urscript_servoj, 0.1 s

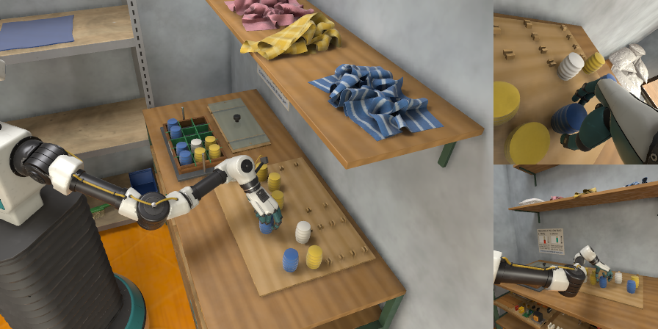R joints 16 66 68 26 -90 85, 325 -769 63, 0 0 -100, -27 -96 0, 59, tips 15 9 125, 23 85 126, 6 81 125, -10 40 66, -22 39 59. Torso joints 320. Base. Camera -552 -1086 1116, 69 31 -65, 41 -91 0
servoj([0.2710, 1.1510, 1.1822, 0.4555, -1.5638, 1.4806])
rq_move(99)
set_thumb([0.015, 0.009, 0.125])
set_index([0.023, 0.085, 0.126])
set_middle([0.006, 0.081, 0.125])
set_ring([-0.010, 0.040, 0.066])
set_little([-0.022, 0.039, 0.059])
set_torso([0.320])
set_base([0.000, 0.000, 0.0000])

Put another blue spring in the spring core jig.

rq_move(118)
set_thumb([0.015, 0.013, 0.125])
set_index([0.023, 0.081, 0.126])
set_middle([0.006, 0.076, 0.125])
set_little([-0.021, 0.039, 0.059])
set_base([0.000, 0.000, 0.0006])
